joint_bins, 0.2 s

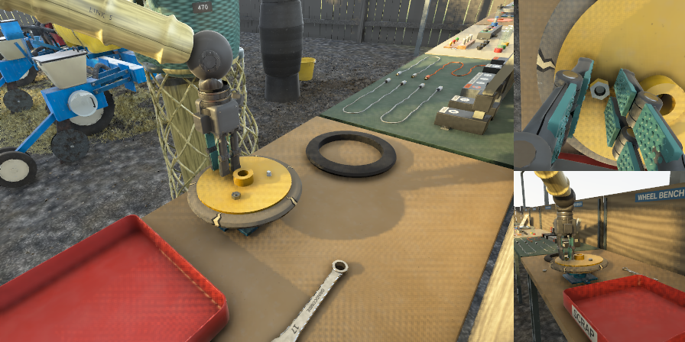R joints 100 39 58 114 -93 -64 148, 644 -127 112, 0 0 -100, 96 27 0, 24. Torso joints 798. Base. Camera 1199 -282 462, -77 32 -55, 42 90 -7

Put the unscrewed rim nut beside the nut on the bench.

127 128 130 128 128 127 134 55 128 128 128 128
